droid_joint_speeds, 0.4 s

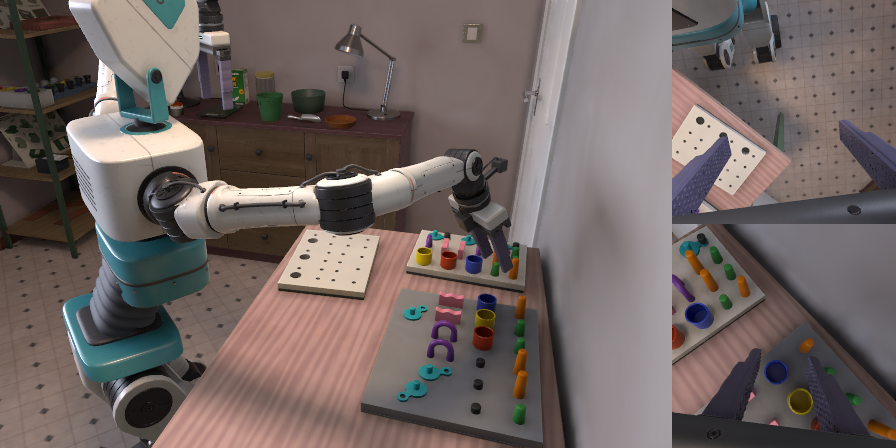R joints 114 57 -118 74 -87 61 25, 635 -464 963, 45 -8 -89, -16 -99 0, 54. L joints 159 42 -114 101 143 -107 56, 309 209 1214, 0 0 -100, 0 100 0, 128. Torso joints 321. Camera -212 -1112 1555, 50 74 -45, 83 -56 0

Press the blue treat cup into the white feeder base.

[-0.24, 0.02, -0.09, 0.09, -0.12, -0.31, 0.15, 0.58, 0.00, 0.00, 0.00, 0.00, 0.00, 0.00, 0.00, 0.00, 0.000]
